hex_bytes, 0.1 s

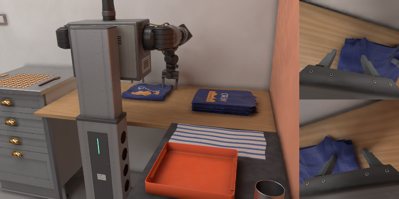R 119 611 2003, -6 99 10, 95 9 -31, 82. L -110 580 2077, 11 99 4, 95 -9 -30, 76. Base. Camera 628, -1 33 94, 100 4 0

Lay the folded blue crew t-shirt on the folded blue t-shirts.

8008008008008008004128027F88358008008004F6800800800
